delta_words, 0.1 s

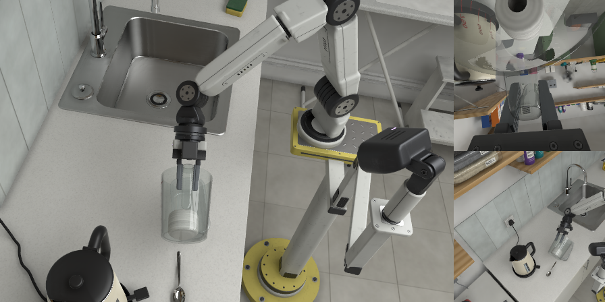R 20 791 528, 2 59 -80, 100 -1 2, 22. Camera 1941, 10 78 62, 99 -13 0

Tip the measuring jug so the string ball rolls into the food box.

R right 18 down 1 near 17 tipnear 6 ccw 6 close 22
